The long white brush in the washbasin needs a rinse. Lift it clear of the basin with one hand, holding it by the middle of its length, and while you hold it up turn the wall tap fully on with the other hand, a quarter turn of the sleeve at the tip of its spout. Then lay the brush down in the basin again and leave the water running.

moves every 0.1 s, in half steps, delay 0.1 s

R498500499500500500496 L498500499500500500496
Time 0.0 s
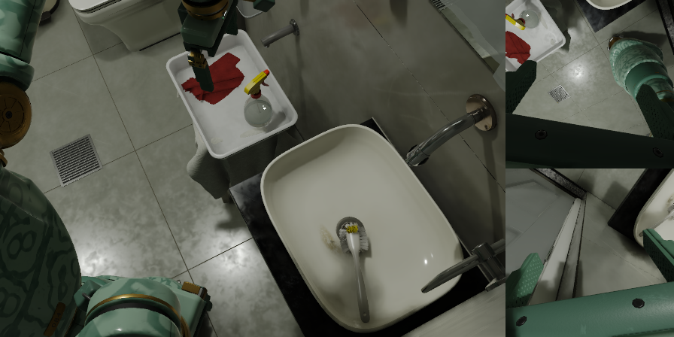C565 R464657264500600501533499594110e410609215 L472670381500600500466500406110e411623418

R498502506503502503500 L504502495498504499500
R498506514510504507494 L513506485495510496497
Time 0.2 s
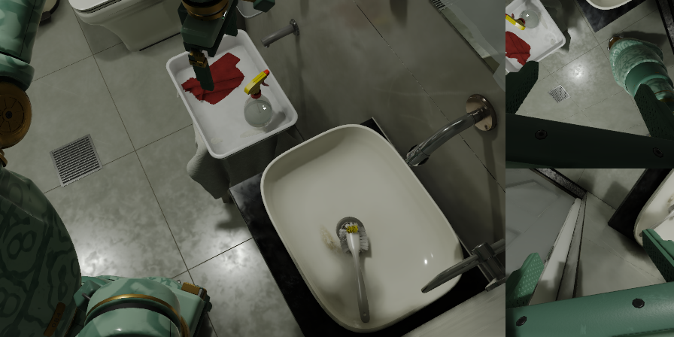C565 R464658264499600502534499594106e410610216 L472670380500600500465499406106e411624418

R494510527517506512500 L524514478490518493500
R486516544522510517496 L532522470486524490496
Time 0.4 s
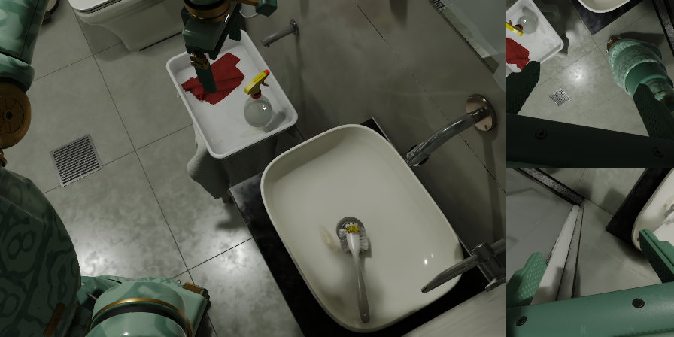C565 R463659267495600508536494593103e412612216 L475672378502600496459497409103e413627419

R479522561525512520500 L537526468485528487500
R474524571525510520497 L540530466486530485497
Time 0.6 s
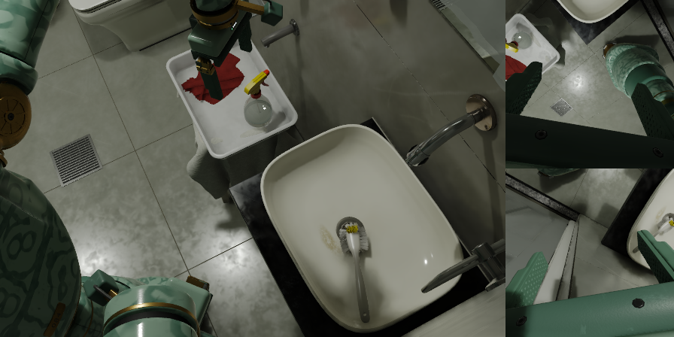C565 R461661273488598517540489591099e414616216 L479675374506599490449494414099e416633419

R469526578527510521500 L542532467488530484500
R464526583527510521496 L542532467488530484496
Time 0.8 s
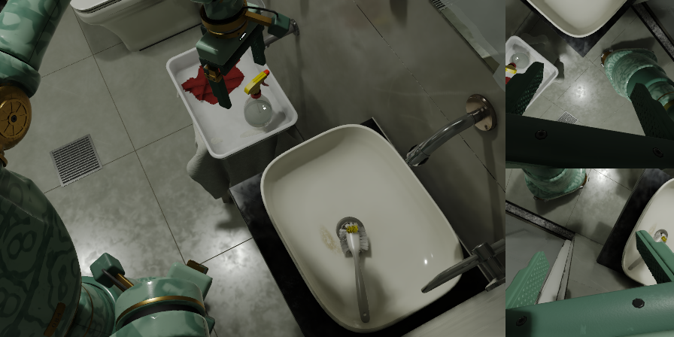C565 R458664282481594527545484588096e416621217 L483678371510598485440494421096e418636419

R462528589527510521500 L543534463488530484500
R461528593527510521496 L546534460491530482496
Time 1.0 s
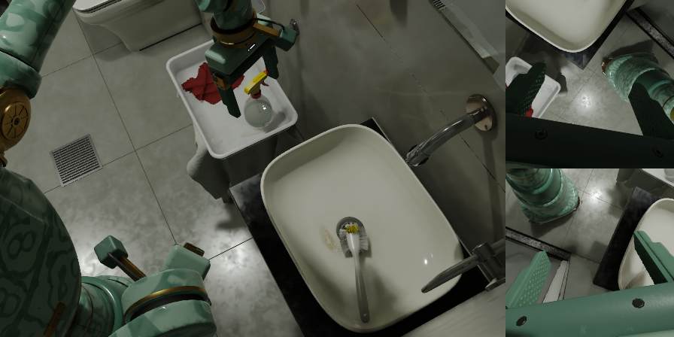C565 R454667291475589537550479584092e419626218 L488682367513597479431494428092e420636418

R461526593529510522500 L549534457491530481500
R461526591528510523497 L552532453493532481497
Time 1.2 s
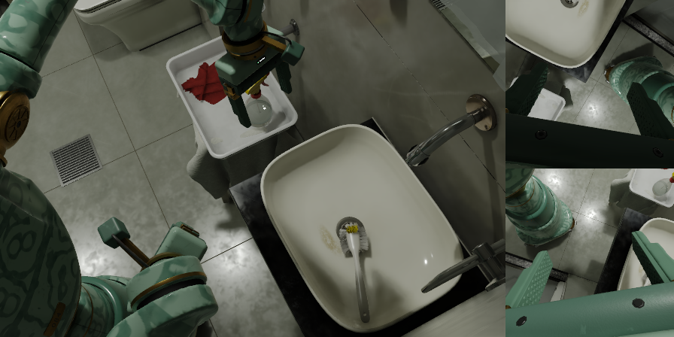C565 R450670302469583547555475580088e421633220 L493686362517595474423496437088e423633416

R463524587526510523500 L553530449496532480500
R466522582526510523496 L553526443498530479496
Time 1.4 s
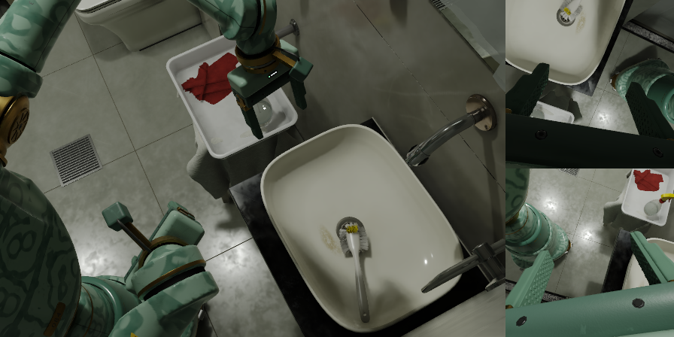C565 R446672311464575556560473575085e423640223 L499690357520594471415501447085e428630412

R471522575526508523500 L556524436500530479500
R474520570526508523496 L560522428502530480496
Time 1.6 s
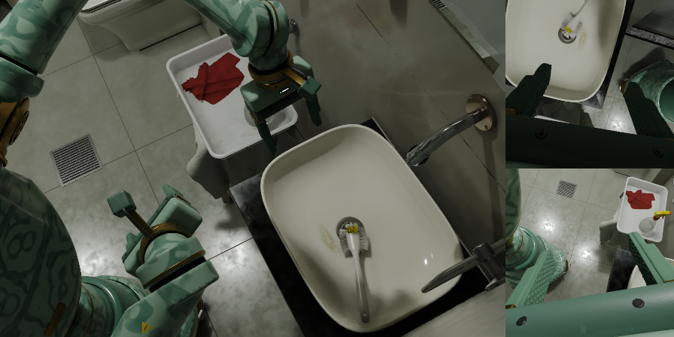C565 R443675320460566564565471571081e423648226 L505692350523592469410508457081e433627407

R481518563526510523500 L561520425506530481500
R485516554526510523497 L562518421510528482497
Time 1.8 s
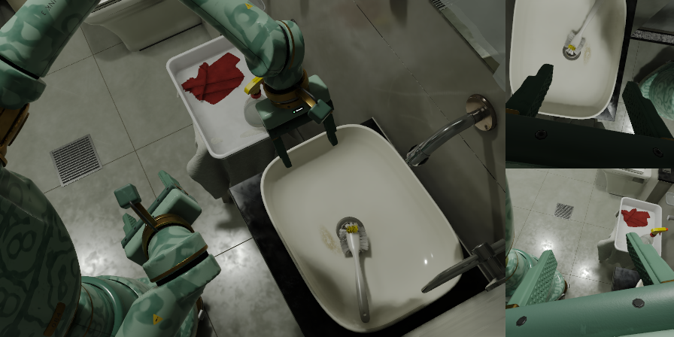C565 R441677327457555571570471565077e424655228 L512695343525591468407514467077e440626400

R488514545524508524500 L561518418514528483500
R495510536524508524496 L560518422517526484496
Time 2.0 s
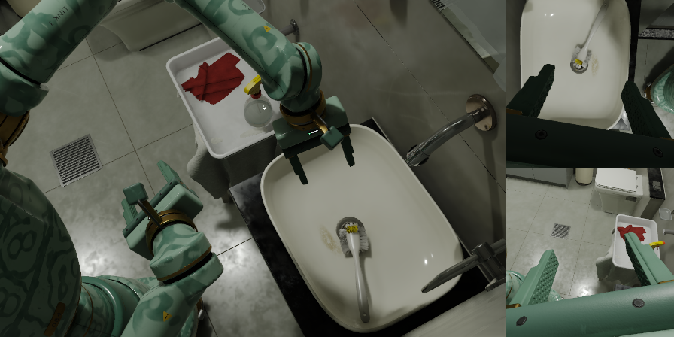C565 R440678332454544577574472560074e423662230 L518697334527591470405521478074e447625391

R500506527521508521500 L551518436516522488500
R504506516516506515500 L538516451513518491500
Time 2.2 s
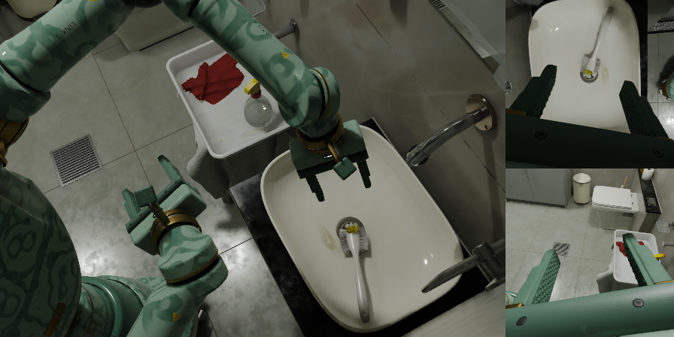C565 R440679335453534582578473556070e422668232 L524699327529592473404526488070e453625382

R502502507510504509500 L522508471508510494500
R499500504 L507502490503504497500
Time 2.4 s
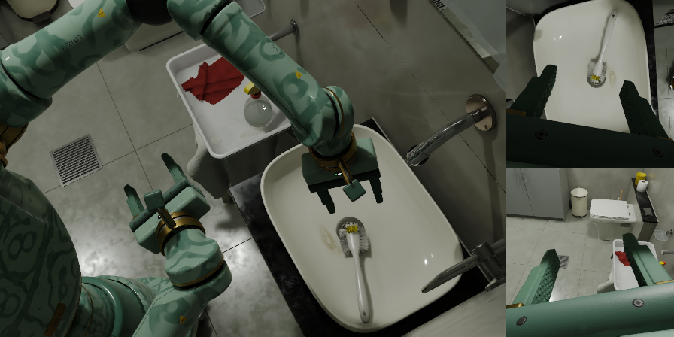C565 R441679335453529584580474554070e421671233 L527701324529592475404528493070e455626377

L501498498
L500498500501500498500
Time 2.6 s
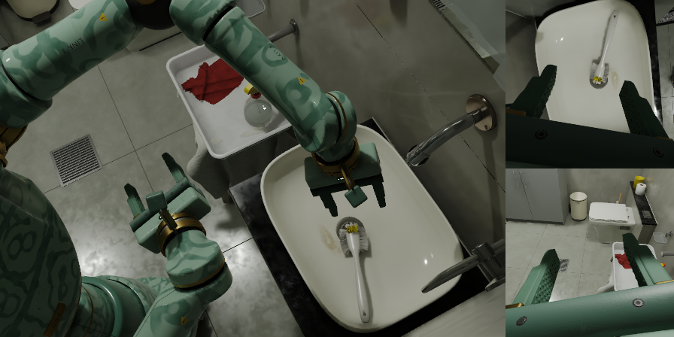C565 R441679336453528584580474553070e421671233 L527701323529592475404529494070e455626377

hold
hold
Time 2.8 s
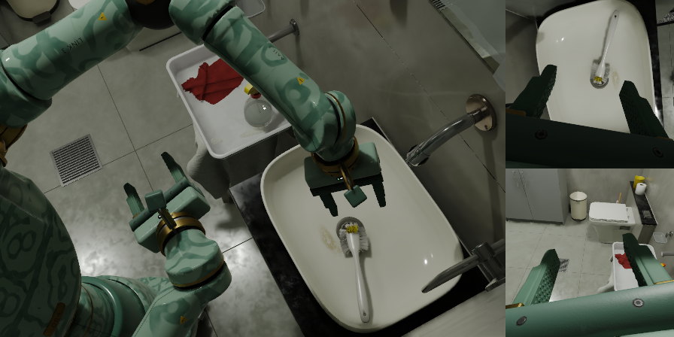C565 R441679336453529584580474554070e421671233 L527701323530592475405529494070e455626377

R500502500 L498500499
R498510499e502510501 L497508501e501512503
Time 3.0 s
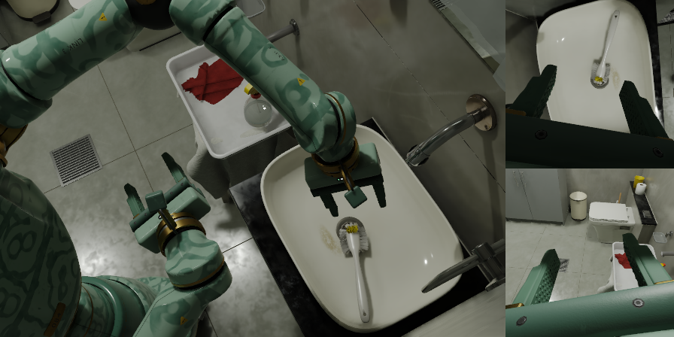C565 R441680336454529584580474553070e421671233 L527701323530592475405529494070e455626377

R498518499e503524499 L499518502e501522503
R500528500e503534499 L500530500e504530501
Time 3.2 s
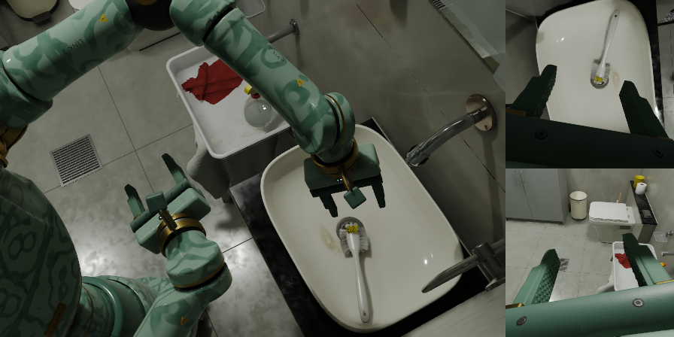C565 R441682336453529584580474554070e421673233 L527703324530592475405529494070e456628377

R500536500e504538499 L501536498e504534501
R500544500e505544497 L500544500e504538501
